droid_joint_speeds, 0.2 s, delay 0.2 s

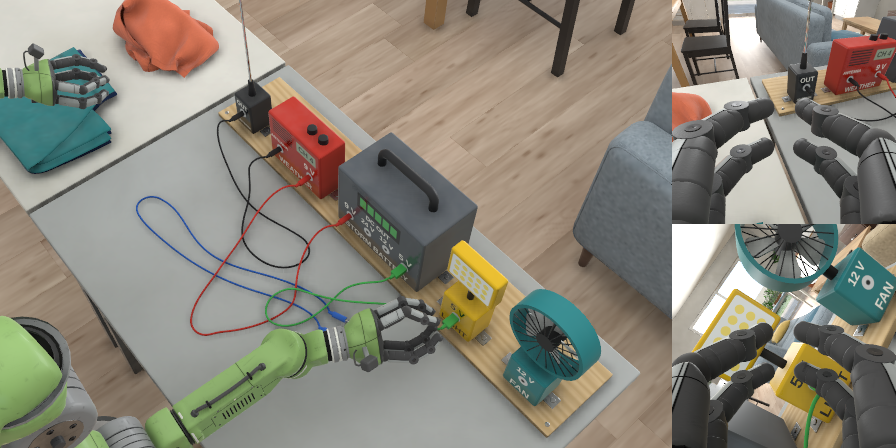R joints 13 -23 50 66 84 29 45, 622 -427 138, 79 -61 5, -32 -47 -82, 15, tips 18 -15 146, 18 15 146, -18 16 146, -18 -16 147. L joints 47 -9 88 18 101 -95 39, 597 411 195, 83 -48 -28, -50 -87 0, 15, tips 18 16 147, 18 -16 147, -18 -16 146, -18 16 147. Torso joints 604. Base. Camera 56 -708 1331, 43 38 -82, 66 -75 0

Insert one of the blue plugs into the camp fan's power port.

[-0.43, 0.08, 0.16, -0.24, -0.26, 0.99, -0.86, 0.88, 0.000, 0.000, 0.000, 0.000, 0.000, 0.000, 0.000, 0.000, 0.000, 0.000, 0.000, 0.000, 0.00, 0.00, 0.00, 0.00, 0.00, 0.00, 0.00, 0.88, 0.000, 0.000, 0.000, 0.000, 0.000, 0.000, 0.000, 0.000, 0.000, 0.000, 0.000, 0.000, 0.000, 0.000, 0.000, 0.00]
